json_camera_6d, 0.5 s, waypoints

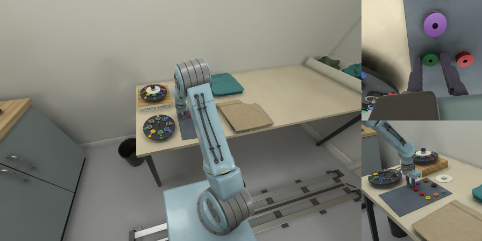R -1 -30 857, 0 67 75, 92 -29 26, 28. Camera 638, 0 -67 -74
{"arm": {"position": [-0.001, -0.030, 0.857], "rotation": [-0.387, -0.689, 0.613, 0.922, -0.288, 0.259], "gripper": 0.028}}

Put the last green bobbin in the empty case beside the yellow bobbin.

{"arm": {"position": [0.000, -0.030, 0.857], "rotation": [-0.386, -0.690, 0.612, 0.922, -0.285, 0.261], "gripper": 0.000}}
